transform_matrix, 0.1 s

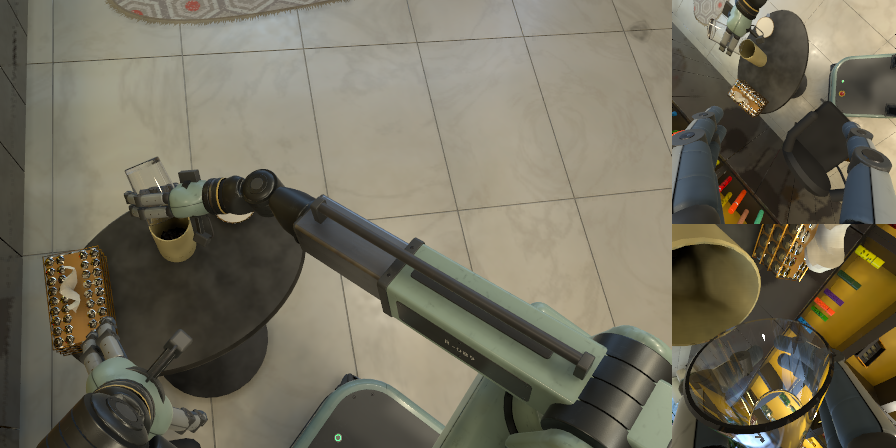R 761 -87 890, 78 48 -41, -10 74 66, 14, tips 0 -32 144, 12 -2 144, -12 0 145. L 490 114 1152, 21 -25 -94, -97 5 -23, 126, tips 0 75 145, 12 -74 147, -12 -74 147. Camera 337 112 1880, 12 -36 -93, -80 -58 12
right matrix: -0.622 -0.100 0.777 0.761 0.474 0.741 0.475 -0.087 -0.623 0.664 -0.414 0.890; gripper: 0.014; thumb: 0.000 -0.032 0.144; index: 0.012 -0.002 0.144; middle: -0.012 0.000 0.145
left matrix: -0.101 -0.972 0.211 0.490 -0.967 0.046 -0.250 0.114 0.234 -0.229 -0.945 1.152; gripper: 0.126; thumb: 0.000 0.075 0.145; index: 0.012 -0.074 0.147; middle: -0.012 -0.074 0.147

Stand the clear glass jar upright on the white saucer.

right matrix: -0.664 0.053 0.746 0.766 0.559 0.698 0.448 -0.094 -0.496 0.714 -0.493 0.899; gripper: 0.000; thumb: 0.000 -0.017 0.141; index: 0.012 -0.016 0.139; middle: -0.012 -0.015 0.139
left matrix: -0.101 -0.972 0.211 0.490 -0.967 0.047 -0.250 0.114 0.234 -0.229 -0.945 1.152
